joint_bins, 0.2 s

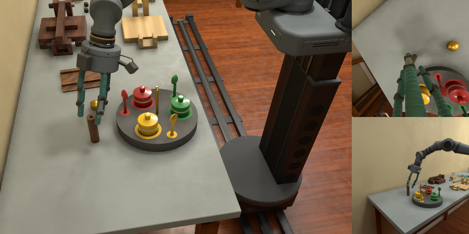R joints -17 -3 63 53 -1 54 -21, 745 293 978, 23 27 -94, 34 -92 -18, 54. Torso joints 849. Base. Camera 677 1046 1647, -16 -72 -68, -98 19 3

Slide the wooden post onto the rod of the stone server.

127 128 138 118 128 127 129 107 128 128 128 128
